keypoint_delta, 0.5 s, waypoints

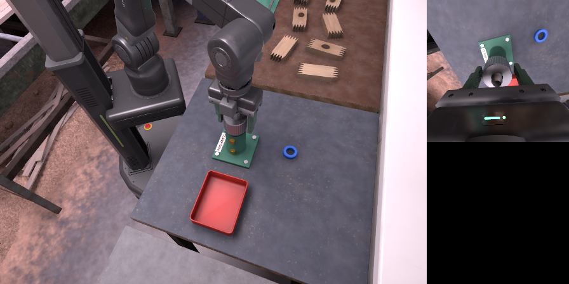R 9 545 395, 0 100 0, 88 0 -47, 71. Camera 674, -7 85 53, 100 9 0

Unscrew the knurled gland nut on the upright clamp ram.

R500500500558501520440501481
